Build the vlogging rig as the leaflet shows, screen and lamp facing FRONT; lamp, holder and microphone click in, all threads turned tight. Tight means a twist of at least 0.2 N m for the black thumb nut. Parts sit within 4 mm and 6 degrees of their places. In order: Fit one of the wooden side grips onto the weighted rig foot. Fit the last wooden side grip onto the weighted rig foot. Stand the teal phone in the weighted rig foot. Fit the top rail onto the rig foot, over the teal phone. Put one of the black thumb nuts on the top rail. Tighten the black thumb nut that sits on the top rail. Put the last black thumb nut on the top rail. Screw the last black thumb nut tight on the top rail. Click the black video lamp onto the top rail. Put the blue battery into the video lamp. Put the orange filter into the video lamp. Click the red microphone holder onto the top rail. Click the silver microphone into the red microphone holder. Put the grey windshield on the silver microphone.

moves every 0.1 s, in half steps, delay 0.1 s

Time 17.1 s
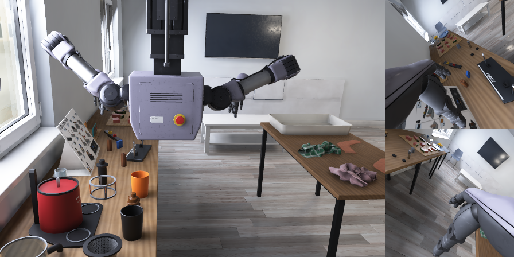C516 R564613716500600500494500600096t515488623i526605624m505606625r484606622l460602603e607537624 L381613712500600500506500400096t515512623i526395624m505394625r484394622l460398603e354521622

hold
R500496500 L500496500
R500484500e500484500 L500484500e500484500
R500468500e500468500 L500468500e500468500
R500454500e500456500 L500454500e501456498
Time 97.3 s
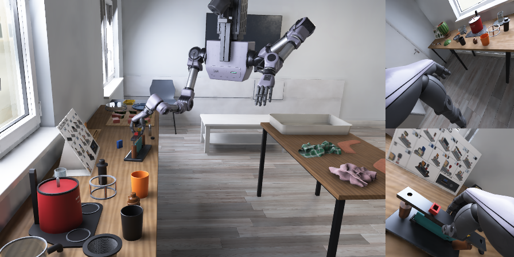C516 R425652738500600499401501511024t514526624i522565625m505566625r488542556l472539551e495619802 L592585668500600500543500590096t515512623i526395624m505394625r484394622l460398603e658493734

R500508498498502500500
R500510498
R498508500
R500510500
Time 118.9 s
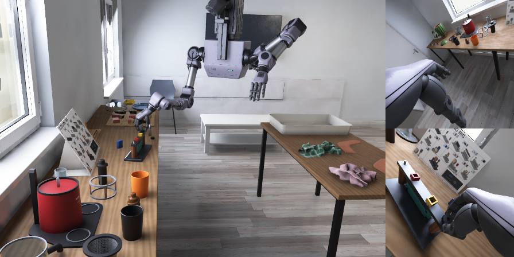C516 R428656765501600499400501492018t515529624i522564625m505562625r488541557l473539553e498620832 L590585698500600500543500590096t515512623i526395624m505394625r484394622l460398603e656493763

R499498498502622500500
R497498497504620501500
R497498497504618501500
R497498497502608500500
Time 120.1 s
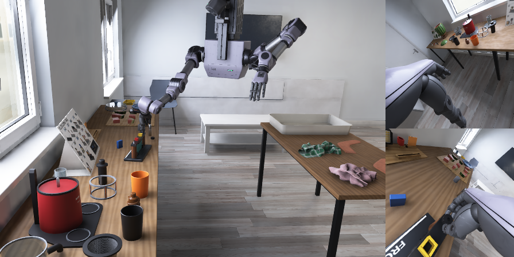C516 R428656765500600500484500599019t514530624i522564625m505562625r488543556l472540551e481589801 L590585698500600500543500590096t515512623i526395624m505394625r484394622l460398603e656493763

R496498501500496500500t499500500i500501500m500501500
R496498501500492500500t500499500
R496498499500484500500i500501500m500501500
R498496500500454500500t501500500i500501500m500501500
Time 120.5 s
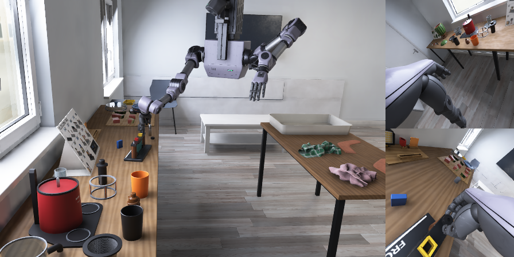C516 R428656765500600500480500598022t513527624i522565625m505564625r488543556l472540551e482592802 L590585698500600500543500590096t515512623i526395624m505394625r484394622l460398603e656493763

R500494500500420500500t501499500i500502500m500502500
R502496500500398500500t501496500i500505500m500505500r500499501l500500501
R502496500500384500500t501496500m500506500r500498505l500499504
R502500500500380502500i500503500m500504500r500497506l500499504
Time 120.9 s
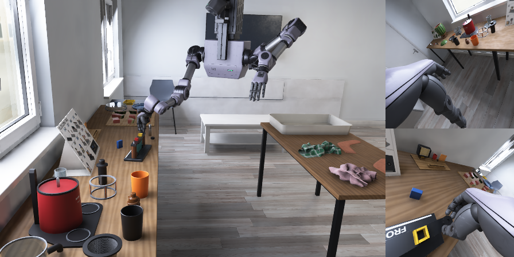C516 R428655764501600500437501577026t514526624i522567625m505566625r488543556l472540551e490605812 L590585698500600500543500590096t515512623i526395624m505394625r484394622l460398603e656493764

R501502502500378502500t500499500r500498507l500499505
R500500502500376502500r500499505l500499504
R500498502500378502500r500500504l500499504
R500500502500378502500
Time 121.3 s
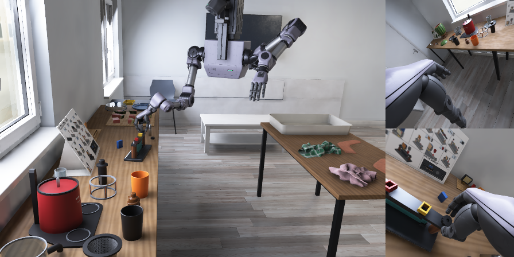C516 R428655765501600501401501490032t515523624i523570625m505570625r489540564l473539557e497622836 L590585698500600500543500590096t515512623i526395624m505394625r484394622l460398603e656493764

R500500500498380500500l500499501
R500500500498376500500t500501500r500500501
R500498500498378500500
R500500500498376500500
